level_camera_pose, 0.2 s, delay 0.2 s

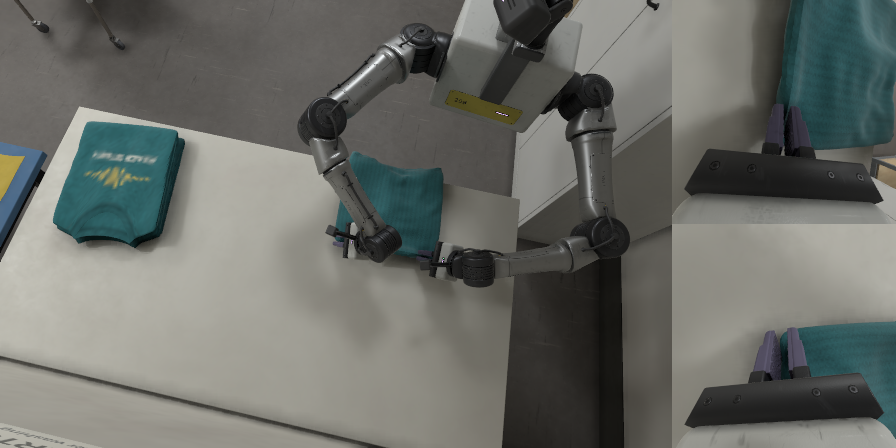R 53 1113 351, -55 78 30, 9 -30 95, 12. L 284 1109 304, -55 75 38, 20 -32 93, 7. Base. Camera 1138, 3 94 34, 100 -3 0
R513778338445578530509470595012 L571777326445575538520468593007 B500500500

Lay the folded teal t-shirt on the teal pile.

R513779339445577533509466594008 L571777326445575538520468593005
